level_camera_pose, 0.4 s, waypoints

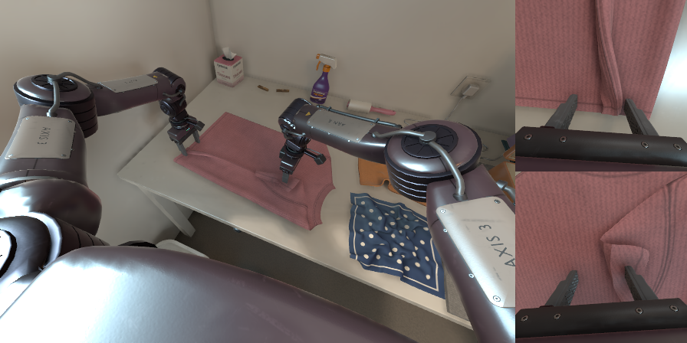R 122 598 423, 2 100 4, -50 4 -87, 70. L -277 598 553, 0 100 1, -49 1 -87, 70. Base. Head 20 54. Camera 627, 0 82 58, 100 0 0
R530650356502600504450504413070 L431650388500600501451501413070 B500500500 E500500

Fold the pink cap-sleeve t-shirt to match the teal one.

R536647365510598518452521415070 L436648397507599513451515414070
